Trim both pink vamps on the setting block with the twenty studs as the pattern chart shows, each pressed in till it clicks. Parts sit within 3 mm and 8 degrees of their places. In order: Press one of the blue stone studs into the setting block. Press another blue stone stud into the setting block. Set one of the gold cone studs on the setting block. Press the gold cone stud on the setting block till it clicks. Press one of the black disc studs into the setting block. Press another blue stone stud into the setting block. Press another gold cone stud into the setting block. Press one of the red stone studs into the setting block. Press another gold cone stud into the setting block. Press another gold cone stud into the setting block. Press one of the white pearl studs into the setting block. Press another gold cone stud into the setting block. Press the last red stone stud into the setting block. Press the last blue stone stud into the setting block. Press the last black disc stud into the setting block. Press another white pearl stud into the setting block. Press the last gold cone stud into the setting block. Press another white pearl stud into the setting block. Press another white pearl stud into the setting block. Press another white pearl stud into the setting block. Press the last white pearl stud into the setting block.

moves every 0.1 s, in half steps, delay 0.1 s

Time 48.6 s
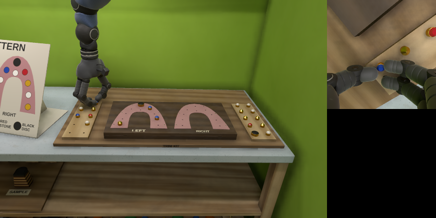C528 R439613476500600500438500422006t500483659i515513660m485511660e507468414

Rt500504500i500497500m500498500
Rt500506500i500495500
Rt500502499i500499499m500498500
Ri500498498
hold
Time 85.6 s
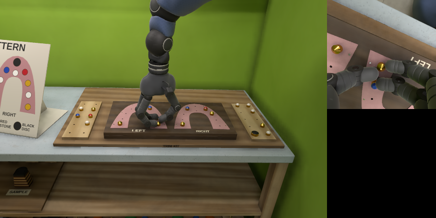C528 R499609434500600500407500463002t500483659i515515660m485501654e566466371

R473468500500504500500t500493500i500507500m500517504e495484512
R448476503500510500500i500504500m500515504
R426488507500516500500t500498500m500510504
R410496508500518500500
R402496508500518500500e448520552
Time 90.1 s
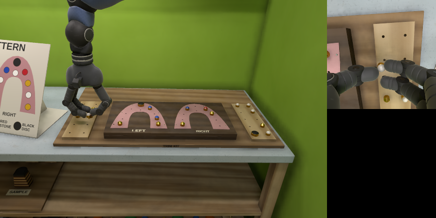C528 R444604440500600500401500511005t500484659i515513661m485509660e535476398

R597492510500520500500
R588500510500518500500
R566510508499516498500e534500470
R545518505499514498500e520502481
R521518503500510500500
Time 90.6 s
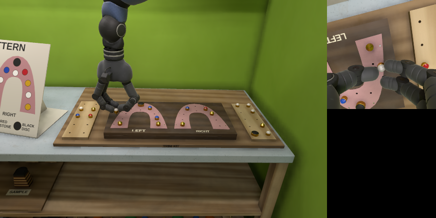C528 R467603442500600500404500527005t500484659i515513661m485509660e549474387

R507514501
hold
R499500498
hold
hold
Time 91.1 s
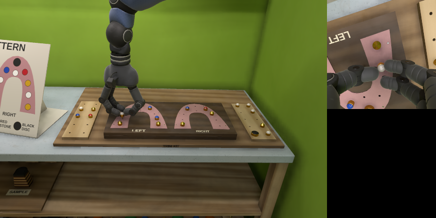C528 R470606443500600500405500532005t500484659i515513661m485509660e550475385

R499498498
R499500498
R499504498
R497508499
hold
hold
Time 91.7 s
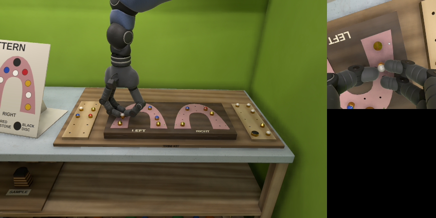C528 R470607443500600500405500532005t500484659i515513661m485509660e550476385

hold
R497502499i500494497m500499499
R497504499t500507496i500491495m500496497
R497506499t500513492i500487492m500492495
R497506499t500515491i500485491m500491495
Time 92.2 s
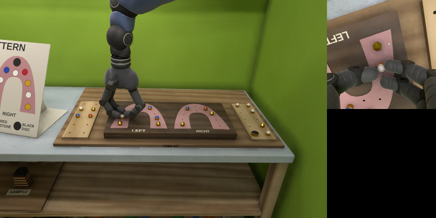C528 R470609443500600500405500532004t500484659i515513661m485508659e550476385

R497508499i500484491
R497512499
hold
R497510499t500515491i500484492
hold
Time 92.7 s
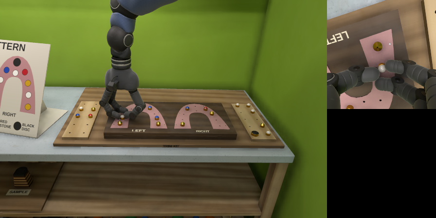C528 R471609443500600500405500532000t500485658i515515661m485500654e550477385

hold
R497508499t500508496i500491497
R497504499t500499500i500499500m500499500
R497500499t500498500i500501500m500502500
R497494499t500497500i500503500m500503500
R496478497t500496500i500505500m500505500
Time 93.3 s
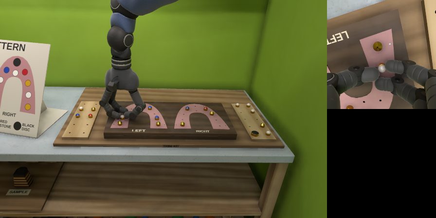C528 R471609443499600500405500532000t500485658i515515661m485500655e550477385

R493466499500502500500t500492500i500508500m500514502
R478468511500508500500m500517504
R461476526499512498500m500516504
R442486540499516498500i500501499m500510503e450504543
R429494550500520500500m500505502e437508549
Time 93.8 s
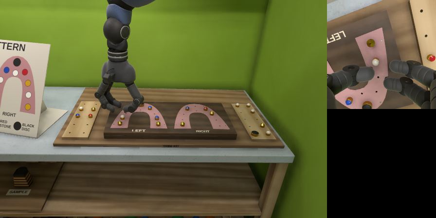C528 R467603446500600500407500536021t500476658i515523661m485517658e548475388

R425498552500520500500
R426498550500520500500m500502501
R431502545502520499500
R440508541502520499500
R456518528502518499500
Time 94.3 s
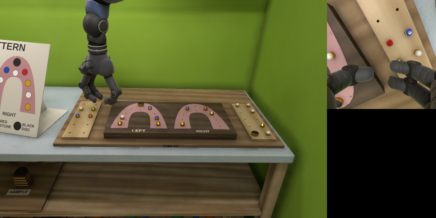C528 R450603458500600499414500551024t500476658i515522660m485522660e530479400

R471524519502514499500
R485520510502508499500
R493512504500504500500
R497506499
hold
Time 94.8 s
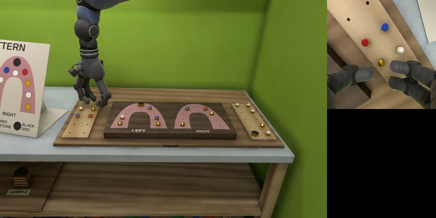C528 R442608464500600500421501562024t500476658i515522660m485522660e521483403

hold
hold
R496508497t500505500i500496500m500495500e498502501
R496520497e496506500
R496520497t500505500i500496500
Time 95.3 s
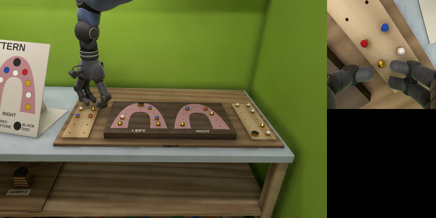C528 R441610464500600500422500562021t500478658i515521660m485521660e521484403

R497512499t500503500i500496500m500495500
R497504499t500503500i500496500m500495500
Rt500503500i500496500
Rt500503500i500496500m500495500
Rt500504500i500496500m500495500
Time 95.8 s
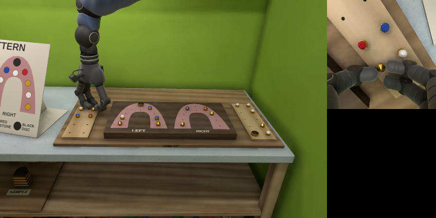C528 R441613464500600499422500562009t500483658i515515660m485514660e520485403

Rt500504500i500496500m500495500
Rt500499500i500501500m500495500
Rt500501499i500499499m500500499
Ri500498499
Rt500503499i500497500m500501500
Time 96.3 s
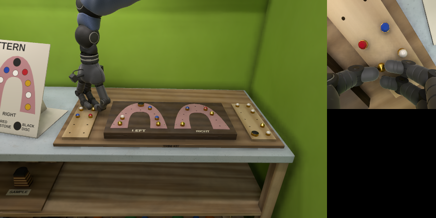C528 R441613464500600500422500562005t500484659i515514660m485509659e520485403

hold
R497496499i500497499m500499500
R497480499t500502499
R499464498
R509452496
R522452489500500500500
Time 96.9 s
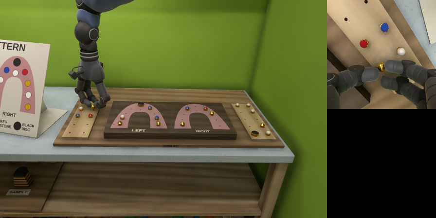C528 R442609464500600500422500562004t500485659i515514661m485509659e521483403

R544460481
R567474474
R581488469e567484460
R582496468e566488457
R574502470500500500500e558492458
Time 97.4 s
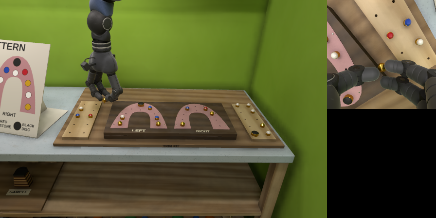C528 R456601459500600500422500562004t500485659i515514661m485509659e536478396

R563506474
R548512481
R533518486
R518516491
R506512495
